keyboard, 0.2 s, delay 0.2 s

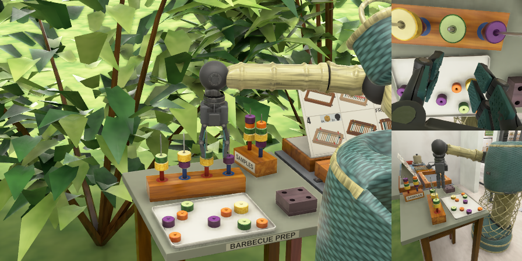R 47 725 1774, 0 100 1, 100 0 -2, 50. Camera 891, 0 35 94, 100 1 0

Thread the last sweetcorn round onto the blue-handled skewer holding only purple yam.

> d14 f19 s16 e8
